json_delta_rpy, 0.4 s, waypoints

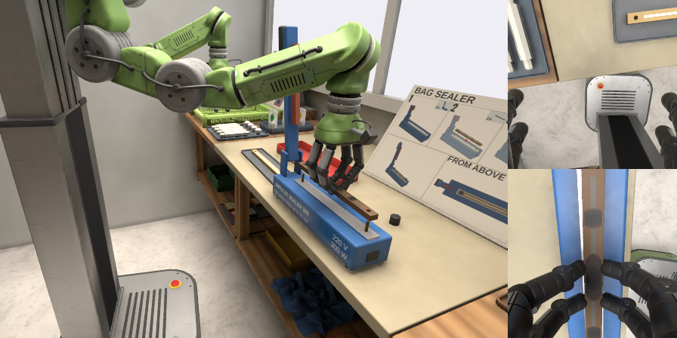R 504 -369 112, 0 0 -100, -99 -17 0, 11, tips 19 -12 146, 18 15 146, -18 14 146, -18 -13 146. L 341 186 169, 0 0 -100, 0 -100 0, 126, tips 18 74 147, 18 -74 147, -18 -74 147, -18 74 147. Base. Camera 212 -887 381, 22 89 -39, 97 -22 3

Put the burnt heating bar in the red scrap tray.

{"right": {"position": {"x": 60.1, "y": 72.2, "z": 111.1}, "rotation": {"roll": -0.1, "pitch": 0.1, "yaw": -0.6}, "grip": 0.00, "thumb": {"thumb_x": -0.2, "thumb_y": 32.1, "thumb_z": -20.8}, "index": {"index_x": 0.0, "index_y": -45.0, "index_z": -32.4}, "middle": {"middle_x": 0.0, "middle_y": -44.1, "middle_z": -31.0}, "ring": {"ring_x": 0.0, "ring_y": 42.8, "ring_z": -31.8}}, "left": {"position": {"x": -0.1, "y": 0.1, "z": -0.1}, "rotation": {"roll": 0.1, "pitch": 0.0, "yaw": 0.0}}, "base": {"forward": 0.0, "left": -0.1, "turn_left": 0.0}}
